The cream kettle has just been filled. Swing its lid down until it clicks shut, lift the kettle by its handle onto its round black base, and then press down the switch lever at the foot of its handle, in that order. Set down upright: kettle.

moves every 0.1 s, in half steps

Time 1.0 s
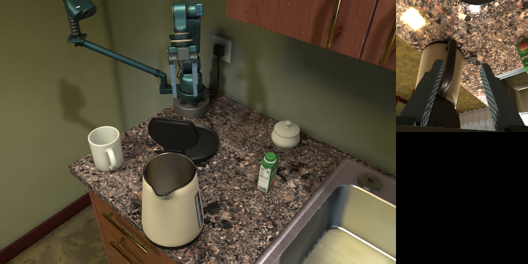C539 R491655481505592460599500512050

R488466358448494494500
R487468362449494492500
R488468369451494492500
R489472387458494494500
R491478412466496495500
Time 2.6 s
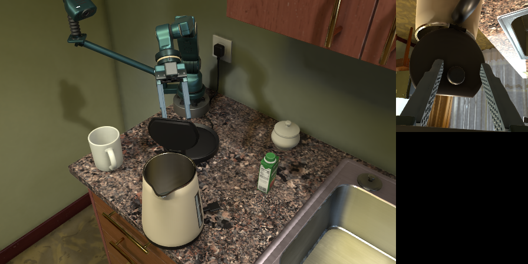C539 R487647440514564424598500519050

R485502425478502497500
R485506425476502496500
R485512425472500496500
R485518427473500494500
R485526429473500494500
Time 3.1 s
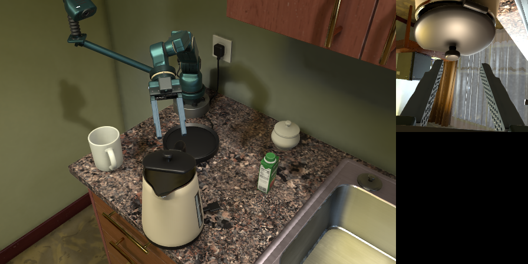C539 R484648426516552416598500518050

R486532433474500496500
R487540437474500496500
R488546446478502497500
R489550454482502497500
R491552466
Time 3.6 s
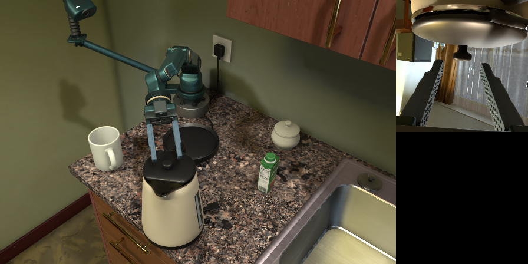C539 R482655414517537408598500518050

R493550479492500499500
R496550487
R499548494
R501552496
R500560500
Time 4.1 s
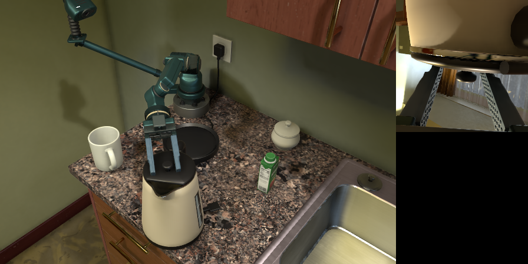C539 R481662410517530406598500518050

R500566500
R500570500
hold
hold
R500500500502500502500
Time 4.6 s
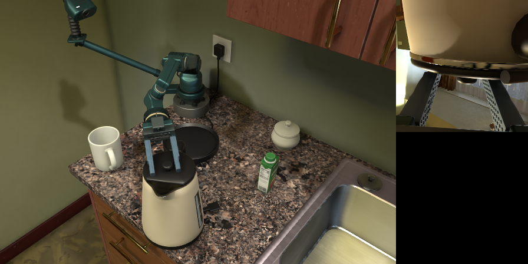C539 R481663409519525405598497519051

R500500500502500502500
hold
hold
hold
R504494515511504508500
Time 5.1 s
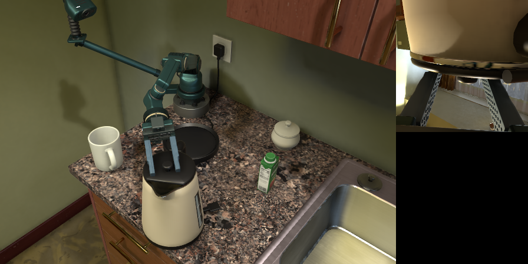C539 R480662409519525405598497519050

R508486530518506513500
R510482542526508514500
R511482548531512511500
R512490552533514507500
R511498556536518506500
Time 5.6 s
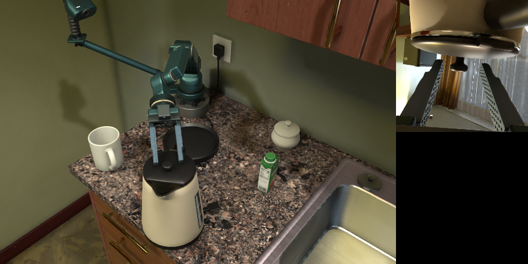C539 R482660416512539409599501514050

R511504562538520504500
R512508569542522503500
R511512573544524501500
R513516575544526501500
R512522579545526499500
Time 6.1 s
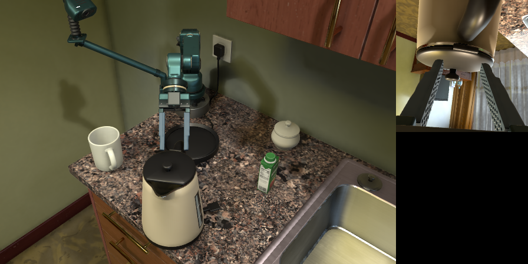C539 R485662430499565424600501499050

R513526583545526499500
R515532585543524497500
R515536583541522494500
R513532571535518495500
R510526554527514496500
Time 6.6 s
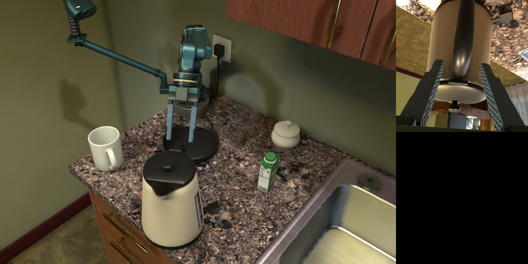C539 R488668446490584447599502483050

hold
hold
R501502506
hold
hold
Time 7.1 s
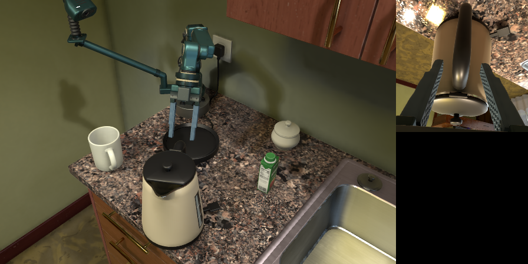C539 R489669450489588453598502480050

hold
R495524481501500496500
R492548462499498496500
R488572448499498496500
R488582446
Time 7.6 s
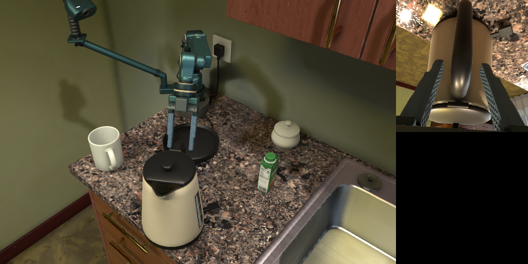C539 R488677445491588453598500481050

R490582450
R491576456
R495560467
R497542477
R498522488
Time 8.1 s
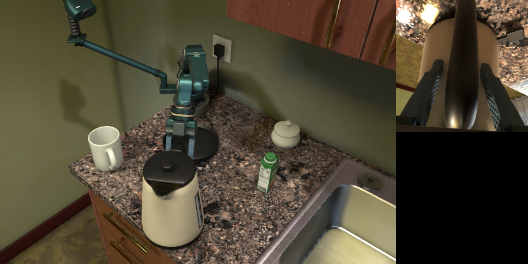C539 R486690437491588453598500481050

R499510494
hold
R500502500500500500460
R500500500500500500460
R500500500500500500468
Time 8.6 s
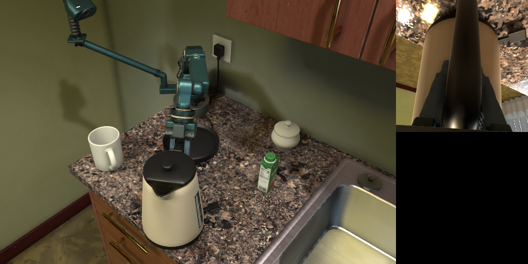C539 R486690437491587452598500481027

hold
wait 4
R500486502
R501472504
R501458508
R501446508
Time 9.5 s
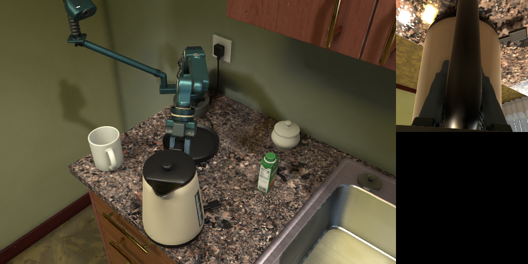C539 R486689437491588453598500481027

R500444510
R500448502
R497458493
hold
hold
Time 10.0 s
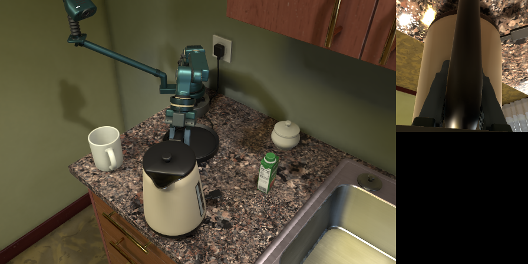C539 R486682440491589455598500481027

R499484492
R499486494492500501500
R499486494490500500500
hold
R499488494490500502500
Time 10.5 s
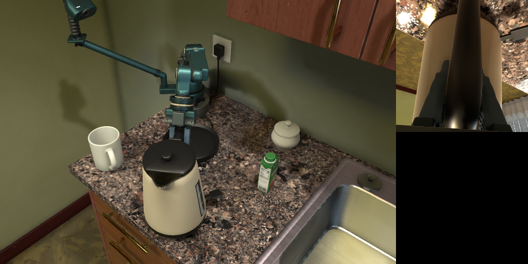C539 R486682440492588454598499481027

R499488494
hold
R501488494492500501500
hold
hold
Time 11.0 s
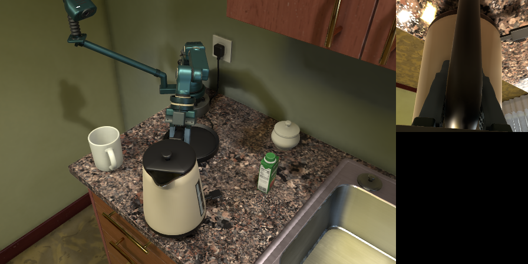C539 R486682440491588453598500481027

hold
hold
hold
R501488508492506501500
R504486527490514502500
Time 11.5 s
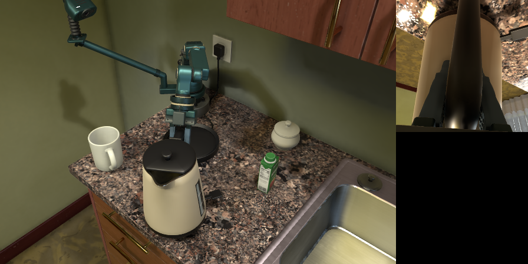C539 R486682440491588453598500480027

R508486550490522502500
R514486567490528500500
R516486581492534499500
R518484592492540499500
R521484596492544501500
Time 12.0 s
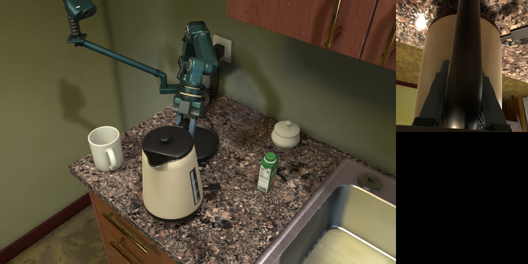C539 R488681453480587454592500460027

R525486599492546501500
R529486598492548501500
R531488598494550501500
R534488596496550501500
R536490595496550501500
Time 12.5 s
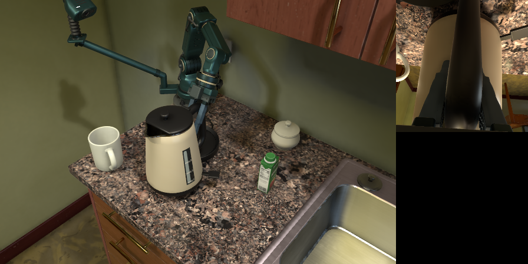C539 R494681471468586461576499435027

R540490591493550503500
R543490590493552505500
R547490588495552505500
R549490587497552504500
R552494583497550504500
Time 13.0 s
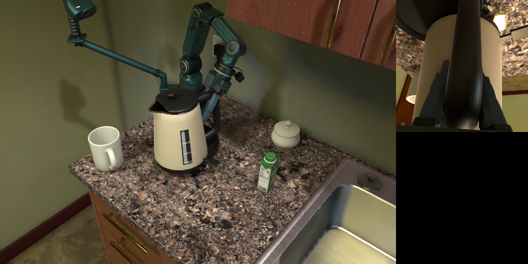C539 R504680491456587476545498411027

R550494581497548506500
R546496572497542506500
R539496561499536506500
R527496545499526506500
R519494531499520508500
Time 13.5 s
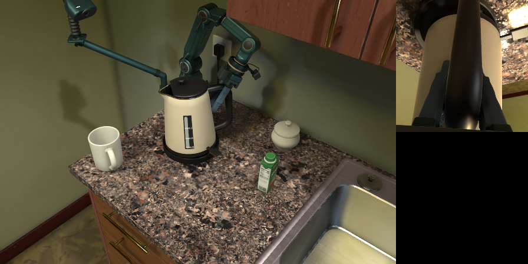C539 R513681505453588489517497402027

hold
hold
hold
R500492502501500508500
R500492502502500510500
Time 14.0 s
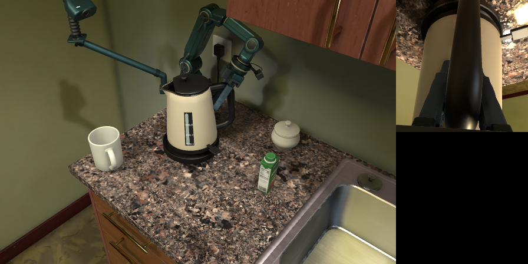C539 R514681507452587492513497401027

hold
R498494500500500510500
hold
R498492500501500508500
R498492502501500508500
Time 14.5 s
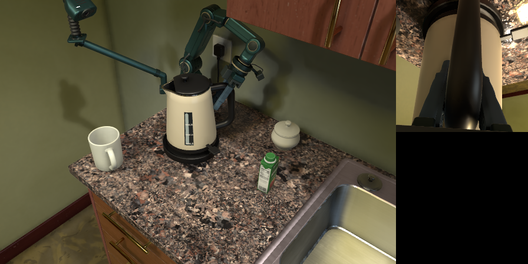C539 R514681507450586493513499401027

hold
hold
R502504498499500508500
R502514498498502510500
R502520498
